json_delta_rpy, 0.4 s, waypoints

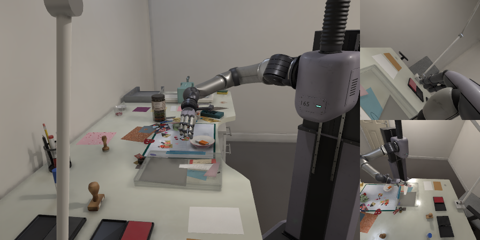R 414 -284 121, 35 34 -87, 63 60 49, 81, tips 13 -10 103, 18 88 105, 3 89 106, -10 90 102. Camera 950 381 487, -56 -76 -34, -79 61 -4

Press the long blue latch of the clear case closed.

{"arm": {"position": {"x": -38.0, "y": 1.0, "z": 62.6}, "rotation": {"roll": -0.1, "pitch": 0.3, "yaw": -0.1}, "thumb": {"thumb_x": 0.0, "thumb_y": -1.0, "thumb_z": 0.0}, "index": {"index_x": 0.0, "index_y": 1.6, "index_z": -0.1}, "middle": {"middle_x": 0.1, "middle_y": 0.2, "middle_z": 0.0}, "ring": {"ring_x": 0.1, "ring_y": 0.4, "ring_z": 0.0}}}
